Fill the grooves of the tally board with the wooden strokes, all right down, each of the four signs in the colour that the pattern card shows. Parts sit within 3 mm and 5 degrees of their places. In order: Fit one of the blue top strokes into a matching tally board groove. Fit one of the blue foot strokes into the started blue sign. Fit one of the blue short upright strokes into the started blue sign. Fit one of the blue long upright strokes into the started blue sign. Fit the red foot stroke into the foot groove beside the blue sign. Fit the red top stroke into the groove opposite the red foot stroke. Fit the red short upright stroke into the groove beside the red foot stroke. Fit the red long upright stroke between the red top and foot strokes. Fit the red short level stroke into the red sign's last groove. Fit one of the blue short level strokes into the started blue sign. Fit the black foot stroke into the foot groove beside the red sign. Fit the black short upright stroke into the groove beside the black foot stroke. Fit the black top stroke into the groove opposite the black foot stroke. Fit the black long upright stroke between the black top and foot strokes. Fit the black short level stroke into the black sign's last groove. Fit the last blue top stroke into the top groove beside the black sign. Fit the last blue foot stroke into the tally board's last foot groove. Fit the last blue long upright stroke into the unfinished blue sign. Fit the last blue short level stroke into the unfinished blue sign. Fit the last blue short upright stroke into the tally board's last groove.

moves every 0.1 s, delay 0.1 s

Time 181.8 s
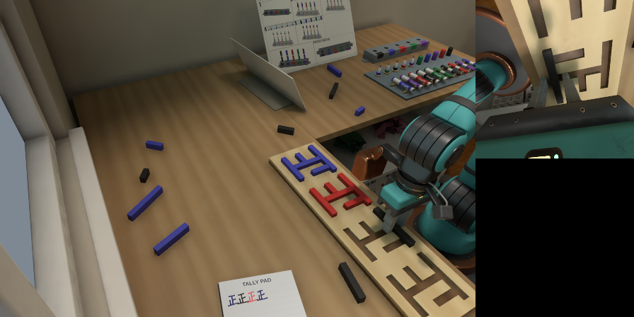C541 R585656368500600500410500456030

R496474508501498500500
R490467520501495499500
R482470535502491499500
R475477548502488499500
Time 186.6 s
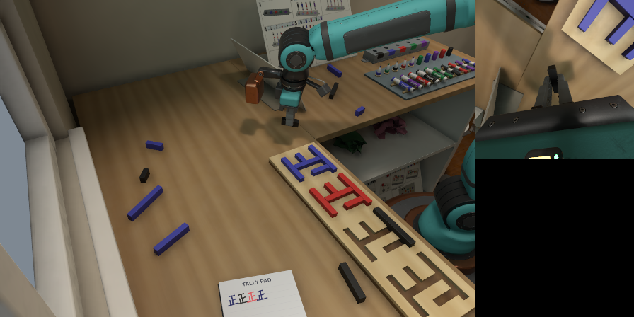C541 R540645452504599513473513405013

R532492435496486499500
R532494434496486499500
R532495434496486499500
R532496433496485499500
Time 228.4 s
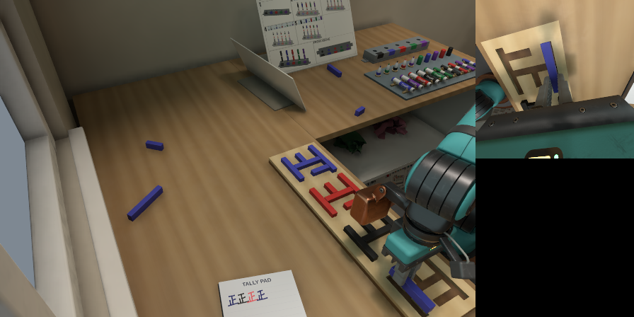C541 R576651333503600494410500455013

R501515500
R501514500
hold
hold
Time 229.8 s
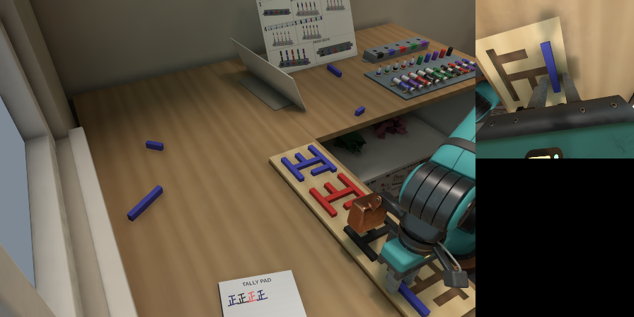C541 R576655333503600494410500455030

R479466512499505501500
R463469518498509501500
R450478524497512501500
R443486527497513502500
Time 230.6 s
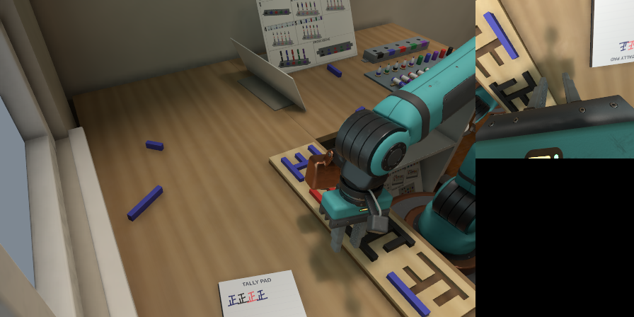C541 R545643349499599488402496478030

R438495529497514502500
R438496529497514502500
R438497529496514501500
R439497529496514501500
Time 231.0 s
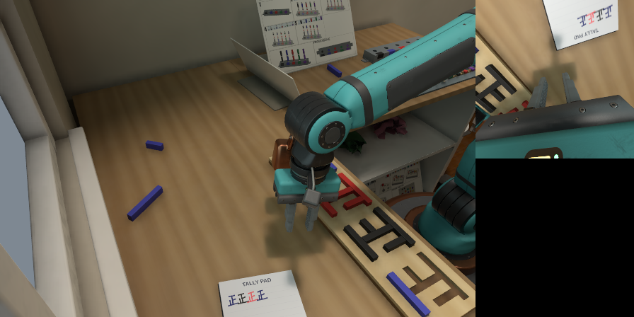C541 R525642359495599484400494494030

R438498530496514501500
R439499529496514501500
R438499529496514501500
R439500529496514501500
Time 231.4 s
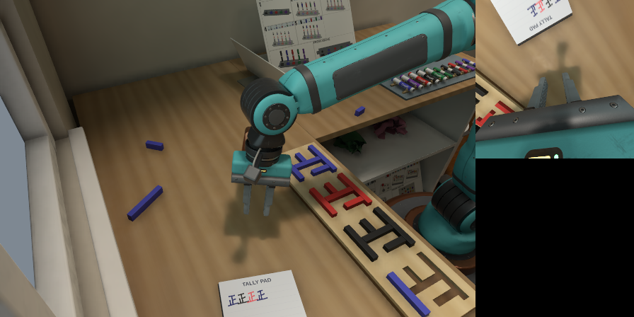C541 R504641369492598481401494511030

R439501529496514501500
R439502529495514501500
R439502529495514501500
R438502530495514500500
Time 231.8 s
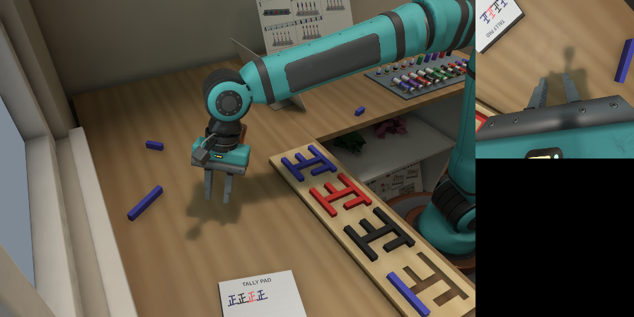C541 R483642379488597477404495527030

R439503529495514500500
R439504529495513500500
R439504528495513500500
R443507526495512500500
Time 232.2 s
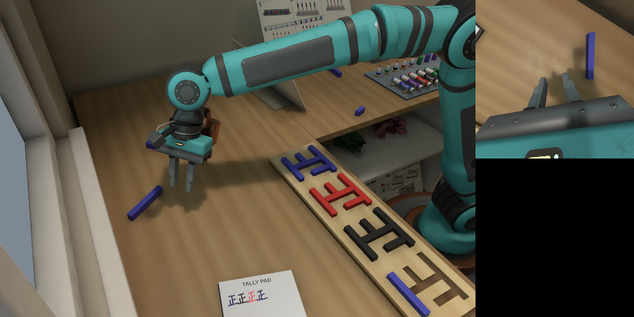C541 R465644388486595474408497540030

R450512520496511500500
R462516513497508500500
R476517505498505500500
R488513500
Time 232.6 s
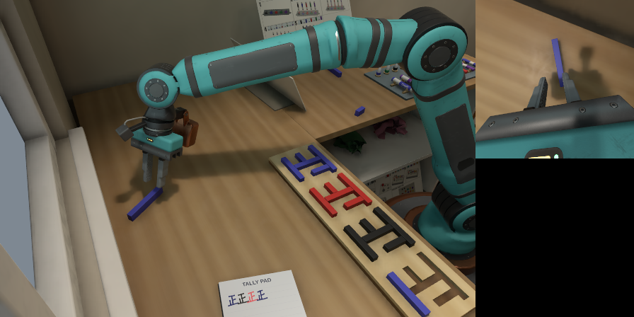C541 R448649395483594471414500551030

R495507499
hold
hold
R501499500
hold
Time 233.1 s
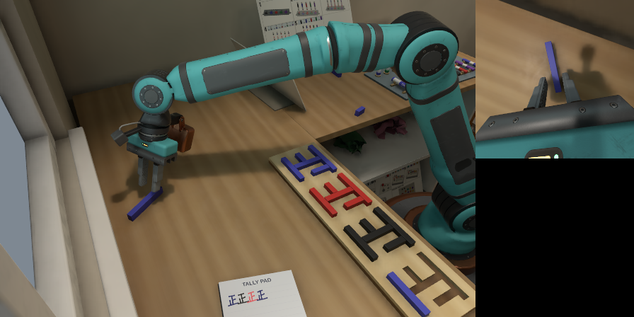C541 R447651395483594471414500552030

R501500500
R500508497
R499516494
R498520493
R498518494
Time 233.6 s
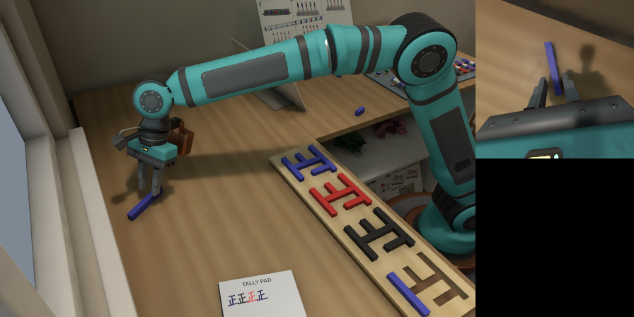C541 R446656393483594471414500552030

R499510496
R500504498
hold
hold
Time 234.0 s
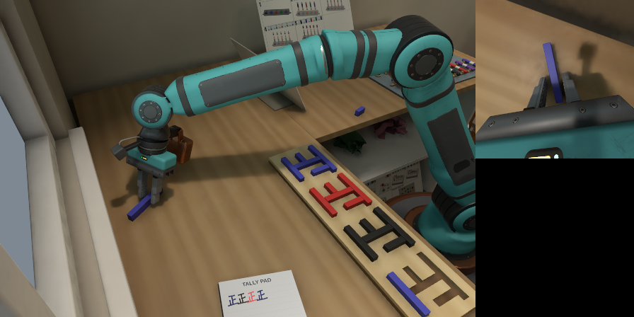C541 R445659392483594471414500552030

hold
R502498500500500500470
hold
hold
R501498500
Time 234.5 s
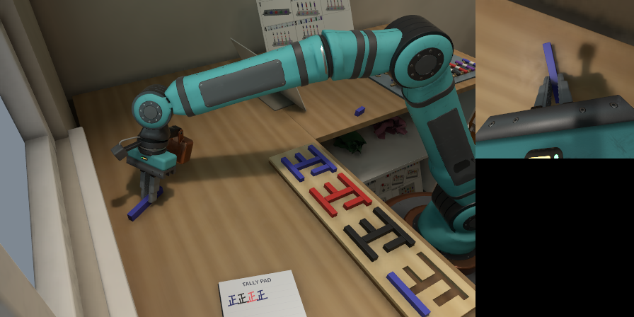C541 R445659392483594471414500552013

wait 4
R501497500
hold
hold
hold
R504487504
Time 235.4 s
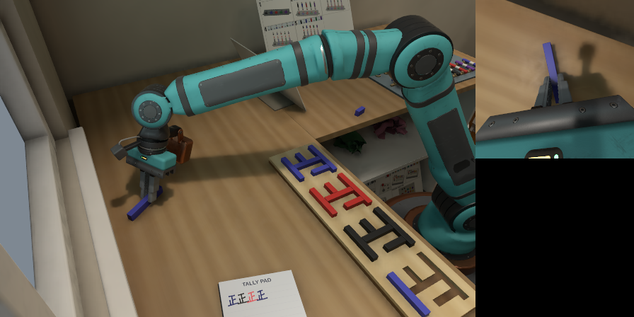C541 R445659392483594471414500552013

R508476507
R518462508500499501500
R530457505501496500500
R546465496501493500500
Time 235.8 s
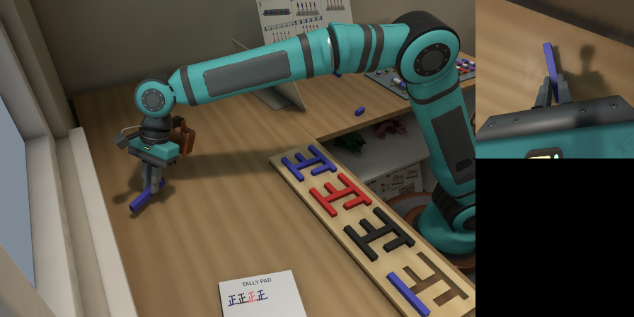C541 R450649394483594471414500550013

R558476488502490500500
R566487481502488500500
R568491478502487499500
R569493478501487499500
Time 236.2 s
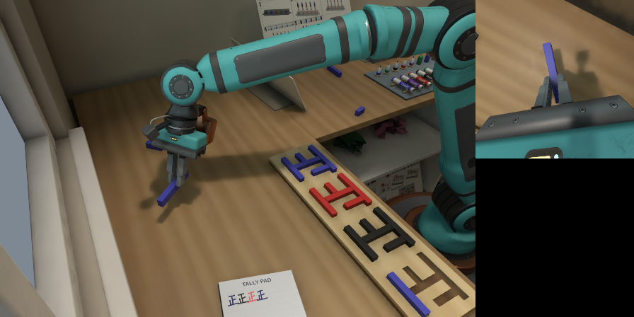C541 R470643389486595471408499539013

R569494478501486499500
R570495478501486499500
R570495478501486499500
R569495477501487499500
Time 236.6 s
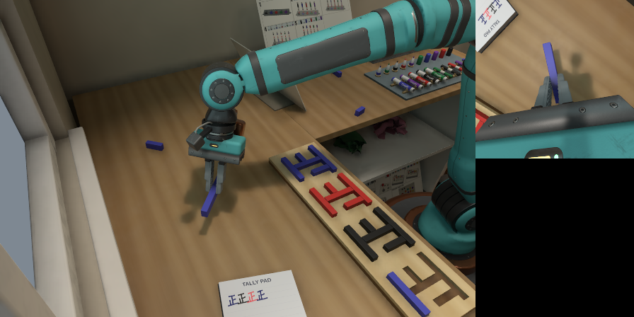C541 R489642382491595470404499526013

R569495478501487499500
R569496477501487499500
R570497478500487499500
R570498477500487499500
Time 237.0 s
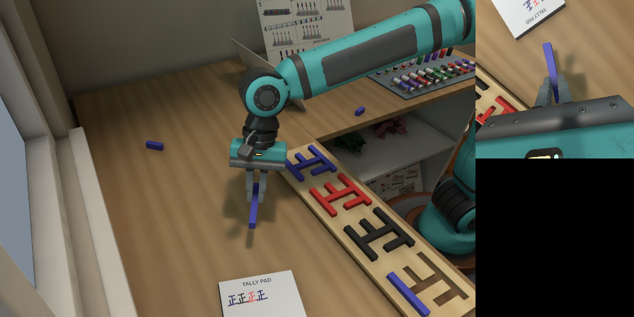C541 R512641374496595471401499512013

R570499478500487499500
R569499477500486499500
R569500477499486499500
R569500478499486499500
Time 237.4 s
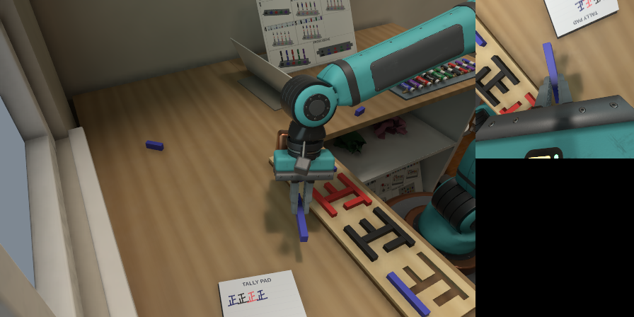C541 R537641364502595470400500494013

R570501478499487499500
R570501478499487499500
R570502477499487499500
R569503477499487499500
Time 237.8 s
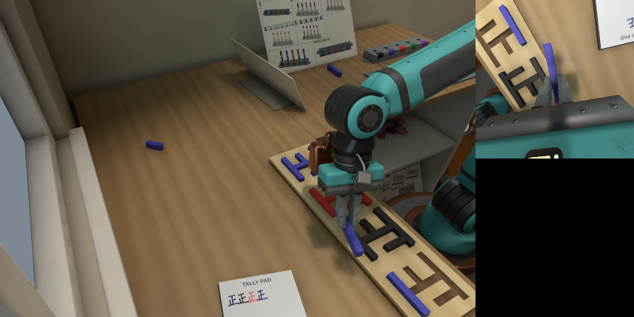C541 R560642356507595470402500479013

R569503477498487500500
R569503477498487500500
R568504478498487499500
R562507479498488499500
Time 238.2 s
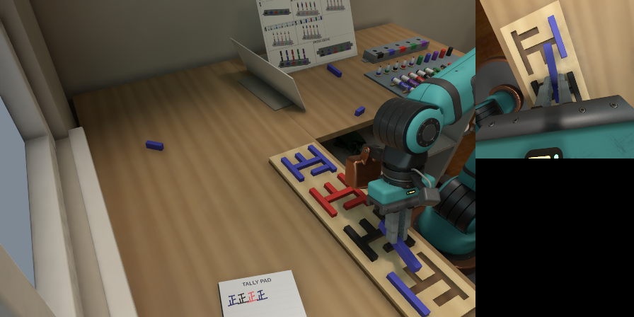C541 R583644348511595470406500465013

R553510481498490499500
R539511484498493499500
R526512488499495499500
R513508493
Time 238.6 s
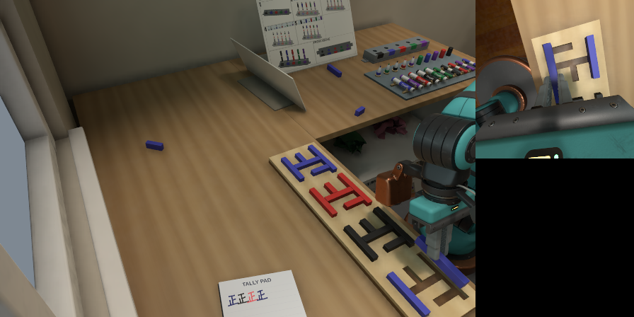C541 R597648342515594470410500456013

hold
R502500499
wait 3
R501499499
R501500499
hold
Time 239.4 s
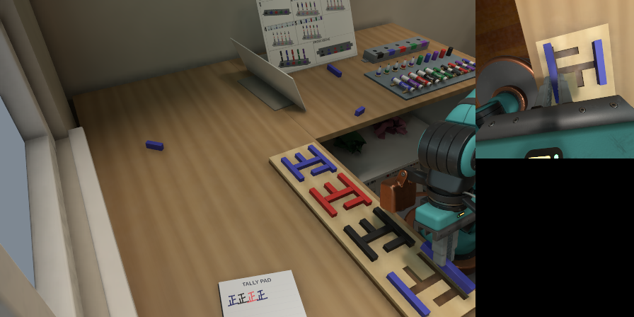C541 R598649342516594470411500455013

hold
hold
R501501500498500499500
R501504500496501499500
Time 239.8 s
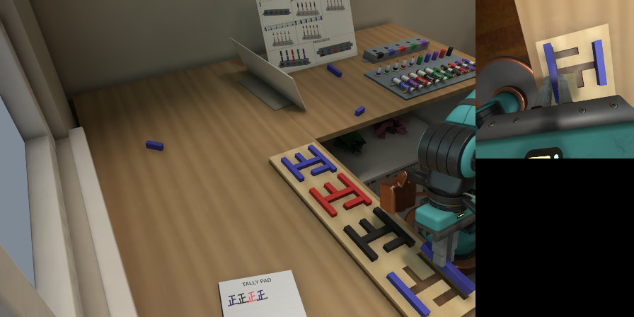C541 R598649341516594469411500455013

R501509500
R501513500498500499500
R501515500
R501514500
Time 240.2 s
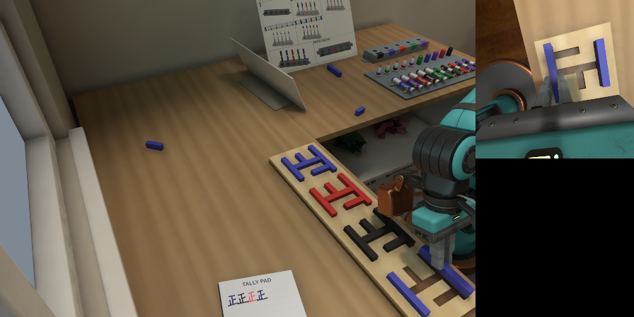C541 R598653341517593466410500455013

hold
R501504501
hold
R501500500
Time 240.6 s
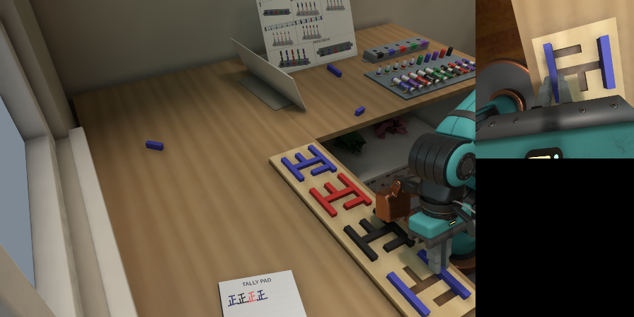C541 R598656341517593466411500455013

hold
hold
R501500500500500500517
hold
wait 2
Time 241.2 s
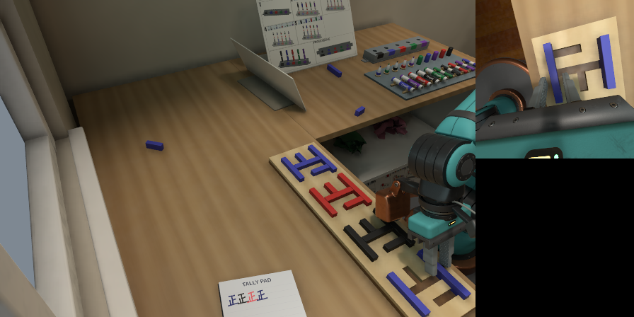C541 R598656341517593467411500455030

R500493502
R499484506
R497474517
R496468532501500501500
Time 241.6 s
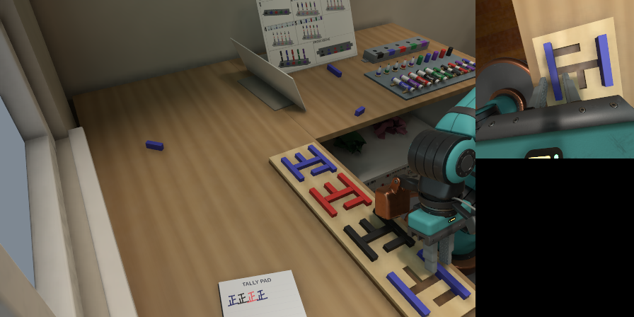C541 R598652343517593467411500455030

R495470547503501502500
R497479559504501502500
R499488567505501502500
R500494570506501503500
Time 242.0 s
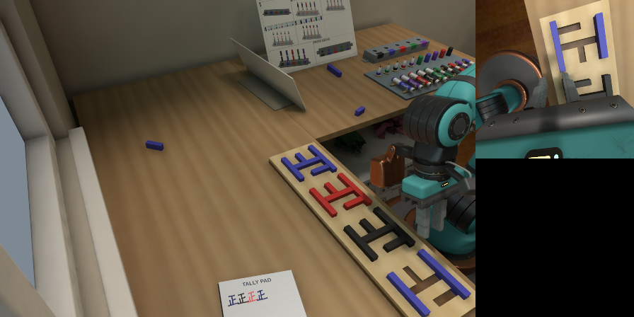C541 R596644358515594469410500456030

R500496571507500503500
R500496571507500503500
R500497572507500502500
R500497572506501503500
